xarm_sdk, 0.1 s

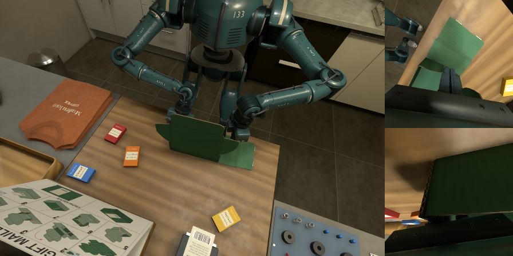R 479 -84 822, 55 -10 -83, 3 99 -10, 24. L 467 163 902, 1 0 -100, 95 32 1, 2. Base. Camera 906 70 1594, -54 -10 -84, -26 96 5
right.set_servo_cartesian([478.7, -83.9, 821.7, -172.8, 33.5, -177.6])
right.set_gripper_position(189)
left.set_servo_cartesian([467.1, 162.7, 902.5, 179.4, 0.2, 108.6])
left.set_gripper_position(13)
base.move(0.0, 0.0, 0.0)

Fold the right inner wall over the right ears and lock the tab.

right.set_servo_cartesian([480.3, -85.4, 817.1, -172.7, 34.5, -177.6])
left.set_servo_cartesian([467.1, 191.7, 900.4, 179.4, 0.2, 128.6])
left.set_gripper_position(0)
base.move(0.0, -0.1, 0.0)
